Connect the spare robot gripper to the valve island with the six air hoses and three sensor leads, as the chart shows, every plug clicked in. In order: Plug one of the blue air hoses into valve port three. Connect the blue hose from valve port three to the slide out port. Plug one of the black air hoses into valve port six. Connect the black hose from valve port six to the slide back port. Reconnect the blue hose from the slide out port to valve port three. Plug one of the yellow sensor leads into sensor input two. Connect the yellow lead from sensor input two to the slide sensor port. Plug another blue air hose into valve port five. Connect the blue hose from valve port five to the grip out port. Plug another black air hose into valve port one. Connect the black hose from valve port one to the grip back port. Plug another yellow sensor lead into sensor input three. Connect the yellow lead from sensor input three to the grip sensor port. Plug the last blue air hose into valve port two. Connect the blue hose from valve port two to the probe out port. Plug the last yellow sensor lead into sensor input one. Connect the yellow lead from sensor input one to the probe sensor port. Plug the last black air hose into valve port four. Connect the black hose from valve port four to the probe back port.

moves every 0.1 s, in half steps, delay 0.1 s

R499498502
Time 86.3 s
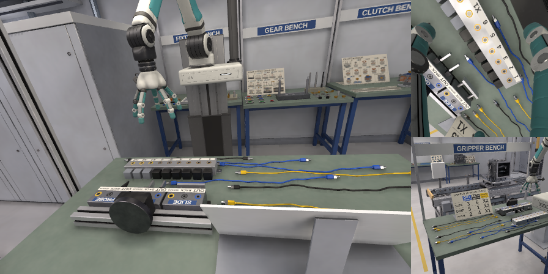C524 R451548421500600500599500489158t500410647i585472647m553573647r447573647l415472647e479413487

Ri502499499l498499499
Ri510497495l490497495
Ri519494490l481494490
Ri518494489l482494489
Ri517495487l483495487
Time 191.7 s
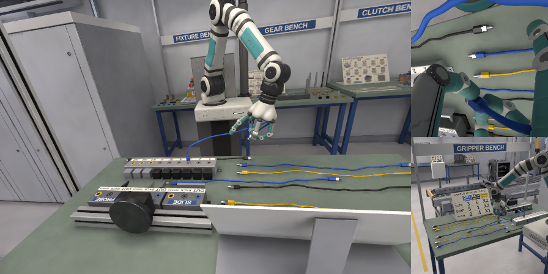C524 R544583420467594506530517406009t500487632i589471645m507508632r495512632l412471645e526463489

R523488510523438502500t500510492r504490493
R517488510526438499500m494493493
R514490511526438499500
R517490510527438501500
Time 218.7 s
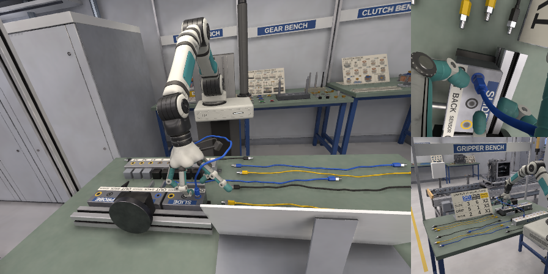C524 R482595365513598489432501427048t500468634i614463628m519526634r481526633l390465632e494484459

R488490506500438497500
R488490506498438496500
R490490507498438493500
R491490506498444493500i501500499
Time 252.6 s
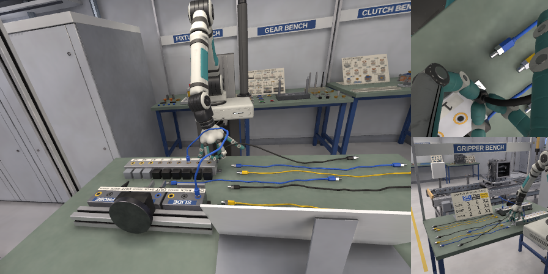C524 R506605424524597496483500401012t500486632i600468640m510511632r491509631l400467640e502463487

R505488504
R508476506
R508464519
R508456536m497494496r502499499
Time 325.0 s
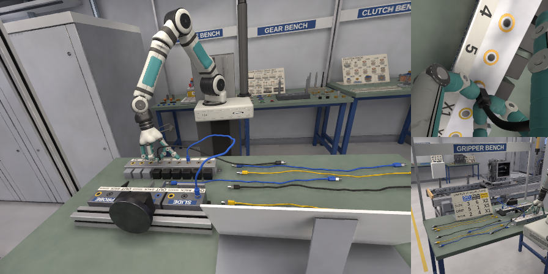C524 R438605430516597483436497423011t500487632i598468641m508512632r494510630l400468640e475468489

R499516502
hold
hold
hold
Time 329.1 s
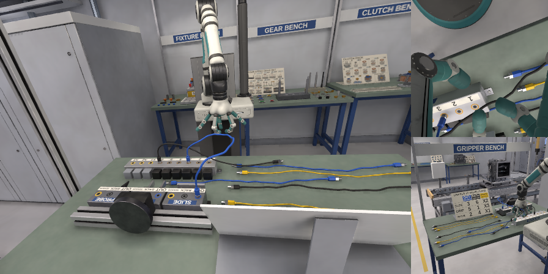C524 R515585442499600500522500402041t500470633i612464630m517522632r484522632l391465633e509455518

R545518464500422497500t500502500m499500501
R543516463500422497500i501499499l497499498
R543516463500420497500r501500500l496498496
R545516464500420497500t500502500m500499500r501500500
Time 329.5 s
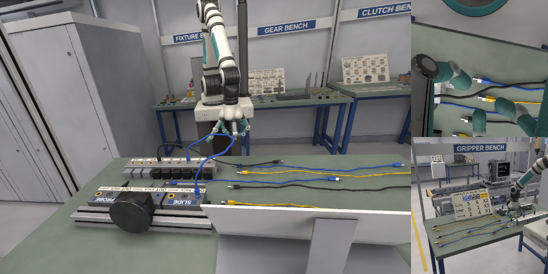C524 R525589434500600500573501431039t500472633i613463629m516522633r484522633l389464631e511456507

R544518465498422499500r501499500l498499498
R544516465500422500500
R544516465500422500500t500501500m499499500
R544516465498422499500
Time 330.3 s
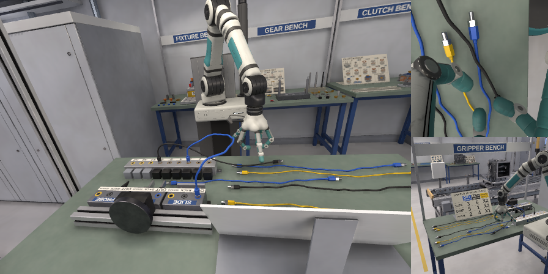C524 R545597418500600500591500542035t500475633i613463629m515521633r485521633l387463629e521463487

R544516465498422499500t500501500m499499500r501499500
R544516465498422499500
R543516467498422499500
R539514469498428499500
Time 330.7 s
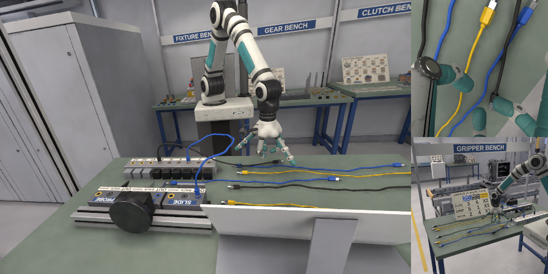C524 R554601410500600500552500585033t500475633i613463629m514520633r486520633l387463629e526469479

R535512474498436499500
R524508481500454500500
R514504488500470500500
R506500495498486499500
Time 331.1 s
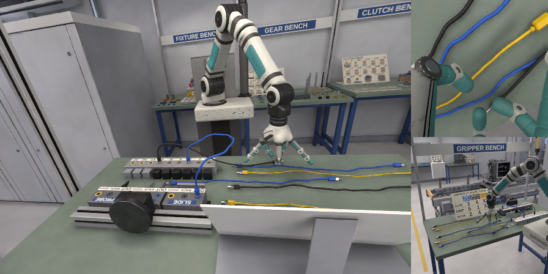C524 R560603405499600501518500598033t500475633i613463629m514520633r486520633l387463629e530472474

hold
hold
hold
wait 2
R498498503
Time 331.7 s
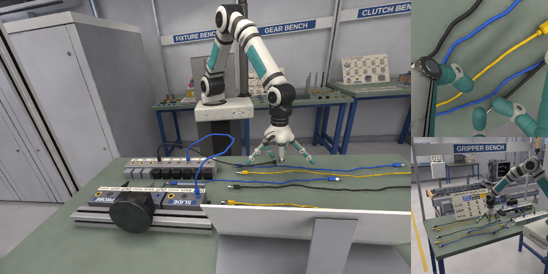C524 R561603405500600500517500599033t500475633i613463629m514520633r486520633l387463629e530472474

R496498502
hold
hold
hold
R505498514500496500500
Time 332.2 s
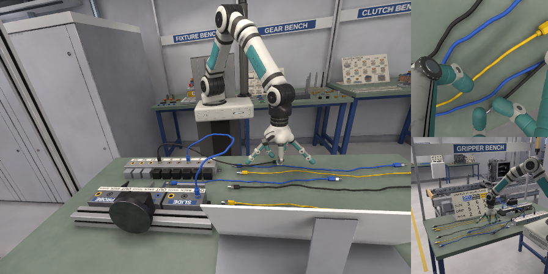C524 R560603405500600500517500599033t500475633i613463629m514520633r486520633l387463629e530472474

R513498525500494500500
R524498541500490500500
R532498557500486500500
R537498563500482500500
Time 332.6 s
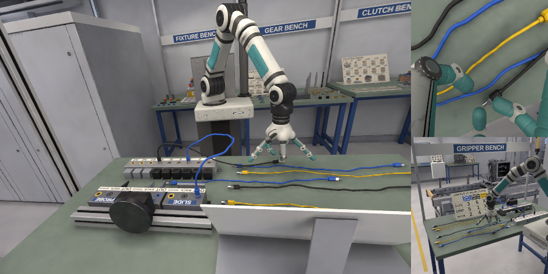C524 R566604413500600500510500600033t500475633i613463629m514520633r486520633l387463629e531470478

R536498562500482500500
R527498548501488498500
R516498532501492498500
R506498515
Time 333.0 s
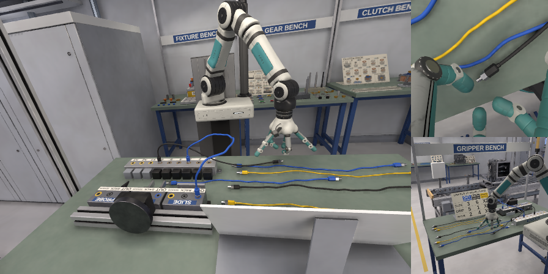C524 R572603423500600500500500600033t500476633i613463629m514520633r486520633l387463629e533468483

R501498506
hold
hold
R485518504500496500500
R472538504500492500500t500502499i499501501m499498499r501498499l501501501
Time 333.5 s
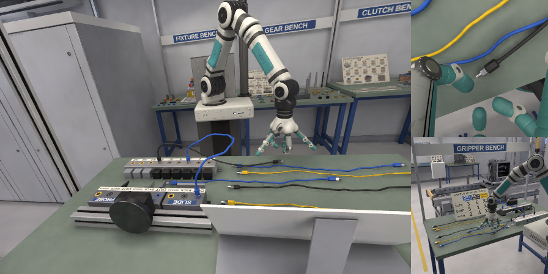C524 R571605423500600500498500600033t500476633i613463629m514520633r486520633l387463629e533468483

R465552503500492500500t500501500i500501500m499499500r501499500l500501500
R468556503500492500500t500501500i500501500
R480548503t500503498i498500502m498497498r502497498l502500502
R493534502t500499500i500499500m501500500r500499500l500499500
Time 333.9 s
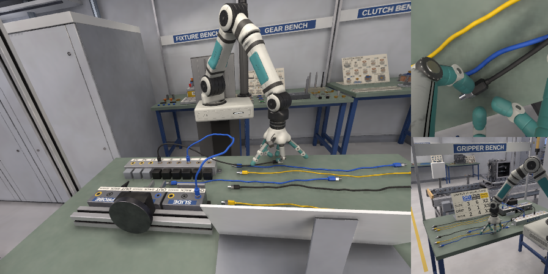C524 R565617424500600501493499600028t500478631i612464630m513518632r487518632l388464630e535472477

R499520502t500502499i499500501m499498499r502498499l501500501
R499512502t500500501i501500499m500500501r500500501l499500499
Rt500501500i501500499m499499500r501499500
R499502504t500503499i499500501m498497498r502497498l501500501
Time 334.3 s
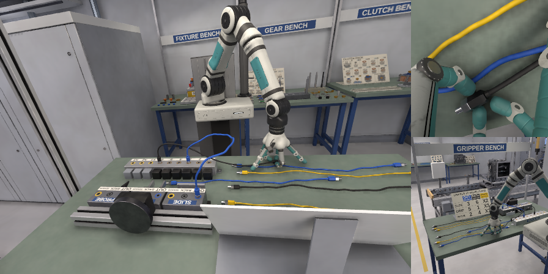C524 R565620423500600500493500600027t500479631i611464631m513517632r488517632l389464631e536474475

Rt500499502i502499498m500500501r500499501l498499498
R498502503500500500500t500502502m498498501r502497501
Rm498498501r502497501
Rt500502502m497496500r503496500l499500499
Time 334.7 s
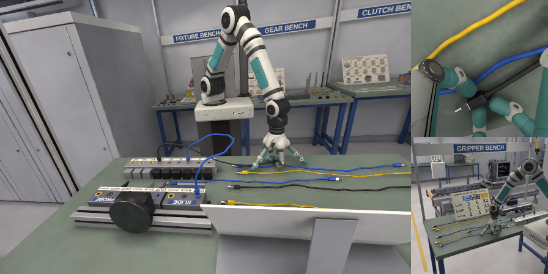C524 R566620423500600500493500600021t500482631i612464630m511515632r489514633l387463629e536474475

Rt500502502m497496500r503496500
Rt500502502m497496500r503496500
Rt500497502m497496500r501500500
Rt500500501m499499499r502498498
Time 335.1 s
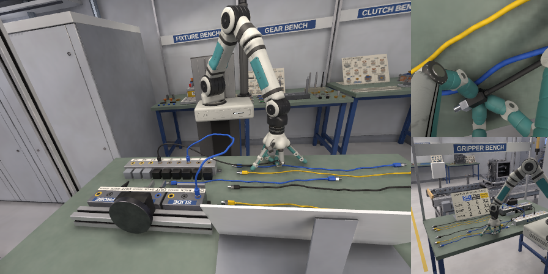C524 R566619423500600500493500600014t500483631i612463630m508512633r492511634l389464631e536474475

Rt500503499i499501501m498497497r503496496l501500500
Rt500507497i495502504m496495495r504493495l504501503
Rt500507496i493502506m496494495r504493495l506502505
Rt500506497i493502505r504494495l505502504
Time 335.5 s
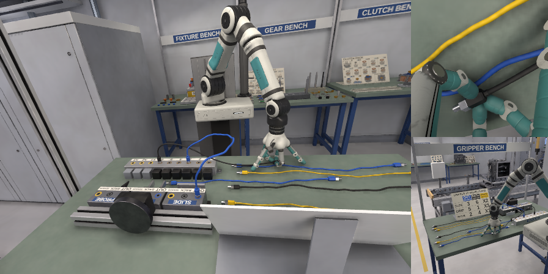C524 R566620423500600500493500600012t500484630i606466636m507511632r493510632l395466636e536474475

Ri496501503l504501503
Ri496501503
Rl503501502
R498502506
R498494506
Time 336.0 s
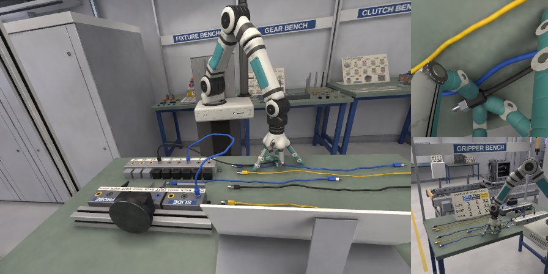C524 R566619423500600499493501600011t500484631i603466638m507511632r493510632l398466638e536474475

R500486507
R502474511i498501501l501501501
R505468516
R511478528
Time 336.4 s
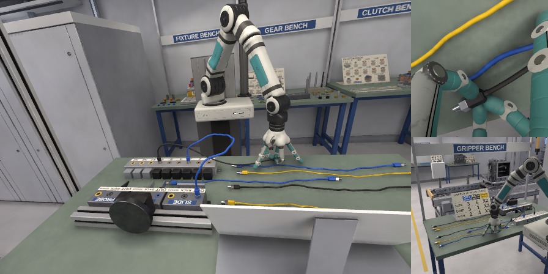C524 R566615425500600500493500600011t500484631i597468642m507511632r493510632l402468641e534471479

R515496536
R516514532
R510526523
R505526514
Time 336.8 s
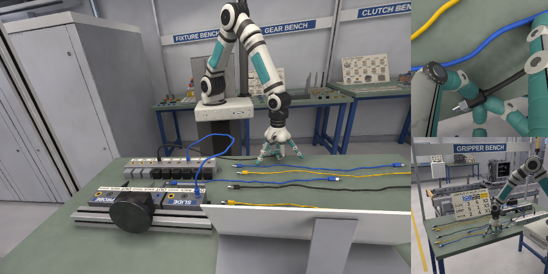C524 R570617431500600500493500600011t500484631i595469643m507511632r493510632l401468641e537471480

R501518506t500505498i504499498m497496497r503495497
Rt500502499i501500500m499498499r501498499l501500500
Rt500499500i498501501m501500500r500500499l501500501
Ri496501503m500500499r500500499
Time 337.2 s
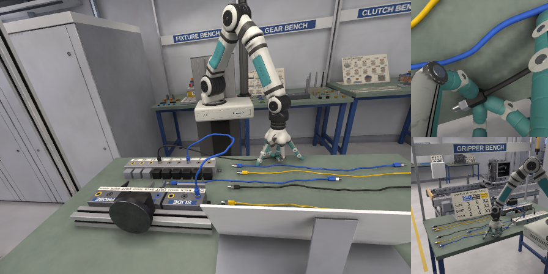C524 R570619432500600499493501600013t500483631i598468641m508511633r493511633l401468640e538472480

Rt500499499i498501502m500501499r499501499
Rt500499499m501501499
Rt500497500i499500500m503504500r497504500l498500499
Rt500492500i505498497m506507500r494508500
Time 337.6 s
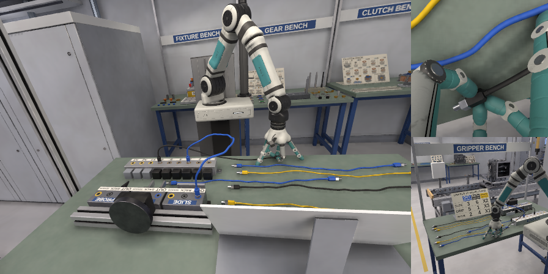C524 R570619432500600499493501600017t500481631i598468641m509513632r492512632l400467640e538472480

Rt500493502i511497492m505507501l493498495
Rt500496502i511497491r496505501l487496489
Rt500500501i516495486l490497491
Ri511497490l493498493
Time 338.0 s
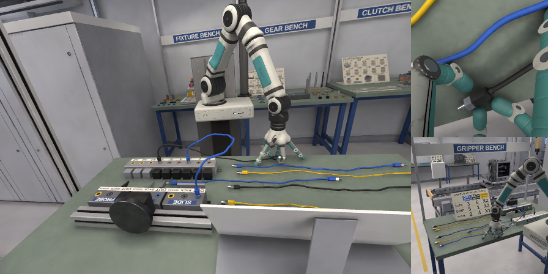C524 R570620432500600500493500600033t500475633i608465634m514520633r486519632l390464632e538472479

Ri510497490
R499498502i502499498l498499499
Ri499500501
hold
R493498502i499500501
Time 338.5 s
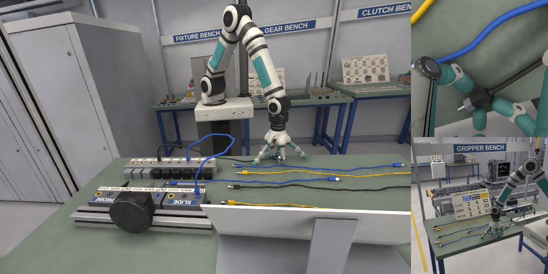C524 R570620432500600500493500600033t500476632i614463628m514520633r486520633l387463628e538472479

R489498502t500502500m499498500r501498500
Rt500505500m497496500r503496500
R496498502m497496500r503496500
Rt500504500m497496500r503496500
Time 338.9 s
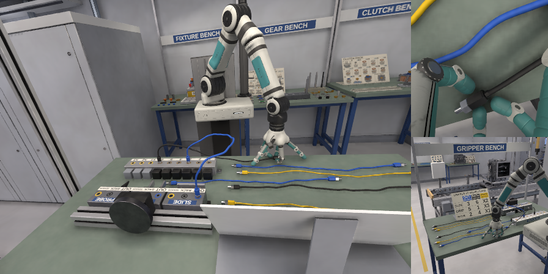C524 R569620432500600500493500600025t500480632i613463629m512517633r488517633l387463629e537472479

Rt500504500m497496500r503496500
Rt500504500m497496500r503496500
Rt500504500m497495500r503496500
Rt500501500m500499499r500499499
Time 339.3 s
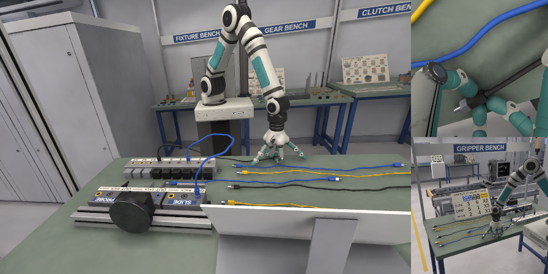C524 R569620432500600500493500600016t500483633i613463629m509513634r491513634l387463629e537472479

Rt500504497i499501501m498496497r502496497l502501502
Rt500507495i496502504m496494495r504494495l505502504
Rt500509493i493502506m495492494r505492494l506502505
Rt500509494r505493495l506502505
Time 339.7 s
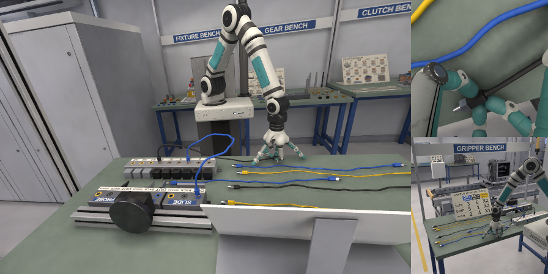C524 R569620432500600500493500600014t500484632i610465632m508512632r492512632l391465632e537472479

Ri494502505l506502505
Ri494502505l506502505
Ri494502505l506502504
Rm496494496l504501503
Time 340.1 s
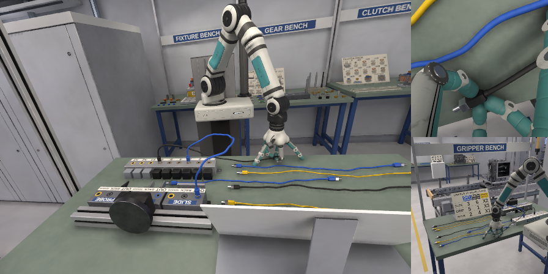C524 R569620432500600500493500600013t500484633i605466636m508511632r492511632l396466636e537472479

Rt500505495i498501501m498497497r501498497l502500501
Rt500497499m503504500r497504500l497499498
Rt500492500i506498494m506508501r494508501l496499497
Rt500492500m507508501r493508501l495499496
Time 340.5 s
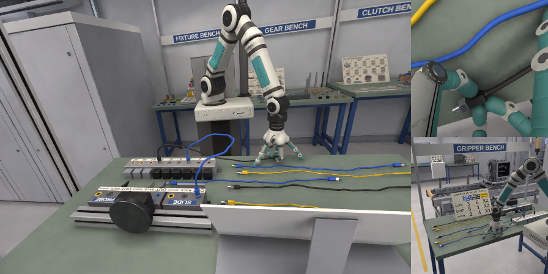C524 R569620432500600500493500600021t500481632i604466637m510515632r490514631l393465634e537472479

Ri508497493m504506501r495506501l493498494
Rt500498500i507498493m502502500l495498496
Ri507498493r500501500
Ri505499495
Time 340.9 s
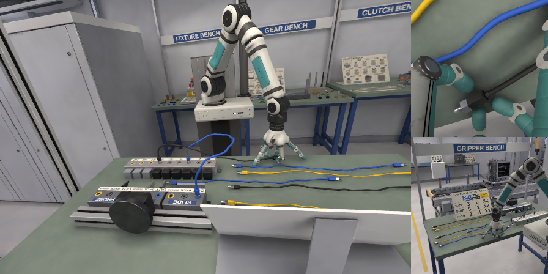C524 R569620432500600500493500600033t500475632i609465633m514520632r485520632l387463629e537472479

R502498501i504499496
hold
hold
R500500503t500502500m499499500r501499500
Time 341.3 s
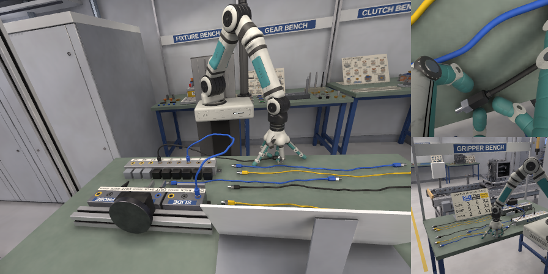C524 R569620432500600500493500600033t500475632i609465633m514519632r486520632l387463629e538472479

Rt500505500m497496500r503496500
hold
Rt500504500m497496500r502496500
Rt500504500m497496500r503496500
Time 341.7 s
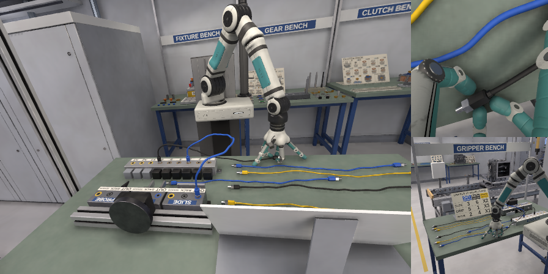C524 R569620432500600500493500600024t500480632i609465633m512516632r488516632l387463629e538472479

Rt500504500m497496500r503496500
Rt500504500m497496500r503496500
Rt500499500m500501500r503496500
Rt500501499m499499499r500499499
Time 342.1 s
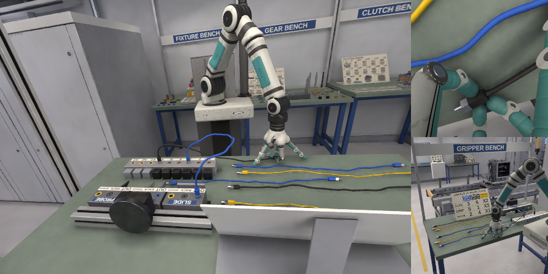C524 R569620432500600500493500600017t500483633i609465633m510513633r491513633l387463629e538472479

Rt500505497i502499498m497496497r502497497l502501502
Rt500508495i498500501m496494496r503496496l505502505
Rt500508494i495501504m496494495r503495495l507502506
Rt500508495i494502505m496493496r503494496l507502506
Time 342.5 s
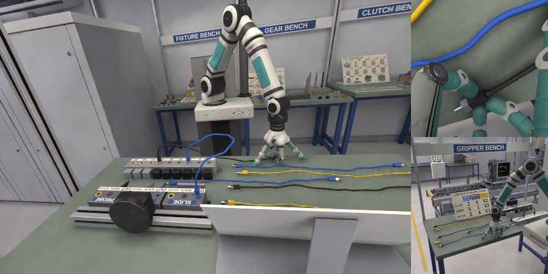C524 R569620432500600500493500600015t500484632i607465634m509513632r492512632l391465633e538472479

Ri494502505l506502505
Rm497494496l506502505
Ri495502504l507502505
hold
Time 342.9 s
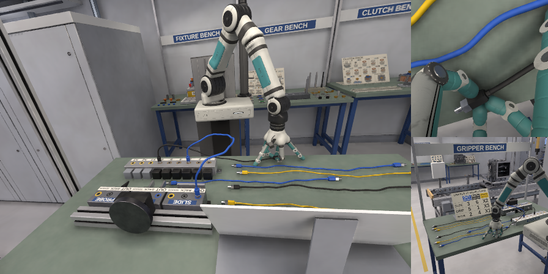C524 R569620432500600500493500600014t500484632i605466636m508512632r492512632l394466635e538472479

Rt500509493i495501504m497492494r503494495l506502505
R496496502t500510492m496491493r504492494l506502505
R495488504t500511492
R488472503500502503500
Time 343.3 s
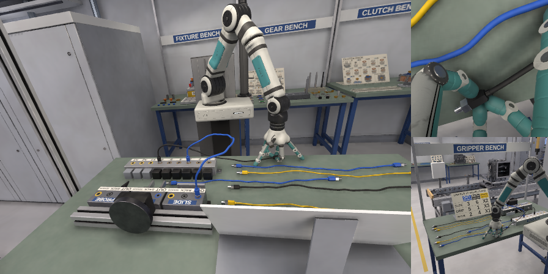C524 R569619432500600500493500600013t500484632i602467638m508511631r492511631l398467639e537472480

R476458502502504507500m496492495r503493496
R460446503503506512500
R445440503504508518500
R432436504503508522500
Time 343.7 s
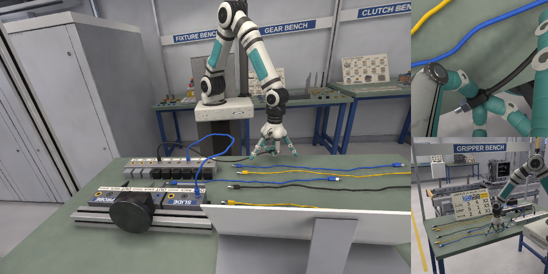C524 R559607432490599502498498600013t500484633i601467640m508511631r493511631l402468641e532467486

R428436503502510524500t500512490i499501501
R425436503501510526500
R423436502501510528500
R422436504501512528500
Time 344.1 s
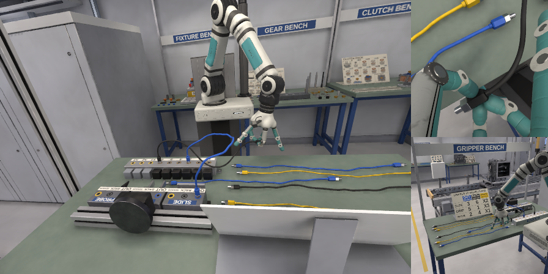C524 R545595433474597504505497600013t500484633i600468640m508511631r493511631l402468641e525462493

R425436503501512526500
R425438503501512526500
R428442503498514526500
R443452502492522524500m497493496r502494497
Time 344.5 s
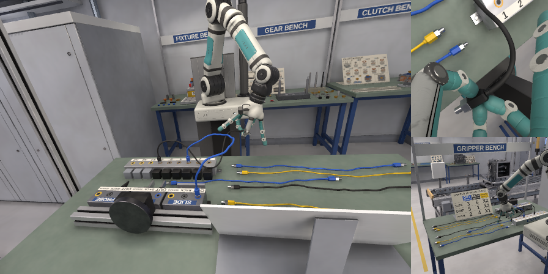C524 R529582433458591507515499599012t500484633i600468640m508511631r493511631l402468641e520459499

R458462503486534519500
R477478500478546513500
R492490501470556510500
R502496501466560509500
